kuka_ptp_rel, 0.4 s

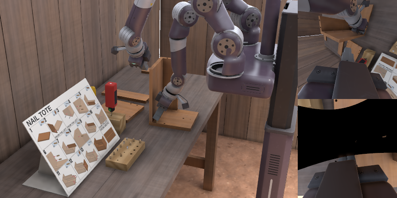R joints -40 53 48 83 33 -29 4, 385 4 807, 43 2 -90, 5 -100 0, 6. L joints 8 31 11 116 60 48 120, 411 93 1074, 1 -65 -76, 2 76 -65, 0. Torso joints 824. Base. Camera -181 1560 1663, 33 -85 -42, -93 -36 0

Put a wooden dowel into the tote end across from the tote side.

R: PTP_REL {A1 0.04, A2 0.84, A3 -0.10, A4 -0.72, A5 -0.06, A6 0.01, A7 0.02}
R: GRIP(0.0)
L: PTP_REL {A1 -0.01, A2 0.11, A3 -0.05, A4 -0.13, A5 -0.07, A6 0.04, A7 0.12}
